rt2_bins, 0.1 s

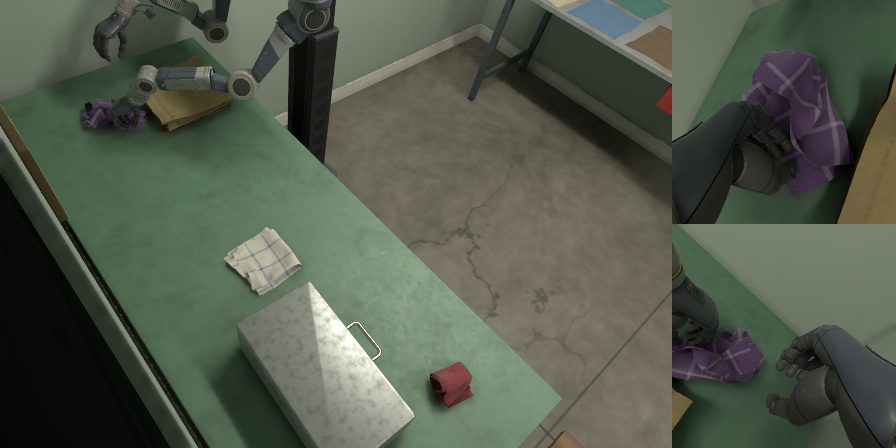R 528 -280 973, 21 3 -98, 96 17 21, 30, tips 15 24 125, 21 69 125, 4 69 126, -13 70 122, -28 72 109. L 585 -121 815, -2 2 -100, -75 66 3, 11, tips 16 -36 123, 21 -62 125, 4 -63 125, -12 -60 121, -28 -62 109. Base. Camera 938 1250 2041, -44 -40 -80, -77 63 10

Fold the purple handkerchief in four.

0 128 128 128 128 128 128 176 128 128 128 128 128 128 128 128 128 128 128 128 128 128 128 128 128 128 128 128 128 255 129 121 125 128 132 127 128 130 127 128 128 128 128 128 128 128 128 128
